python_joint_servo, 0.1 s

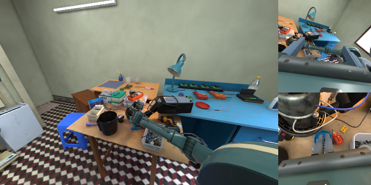R joints 37 32 -40 87 9 -79 -116, 605 -314 63, 57 -35 -74, -52 -85 0, 6. L joints 64 56 -16 127 -57 54 6, 331 104 545, 18 -98 -8, -96 -19 22, 110. Torso joints 435. Camera 110 -45 576, 79 -44 -42, -49 -87 0
right.servo_j([0.644, 0.563, -0.691, 1.522, 0.151, -1.382, -2.032])
right.gripper.move(0.006)
left.servo_j([1.121, 0.980, -0.284, 2.212, -0.989, 0.950, 0.113])
left.gripper.move(0.110)
torso.move(0.435)

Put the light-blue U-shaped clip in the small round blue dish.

right.servo_j([0.652, 0.533, -0.710, 1.464, 0.125, -1.358, -2.019])
right.gripper.move(0.007)
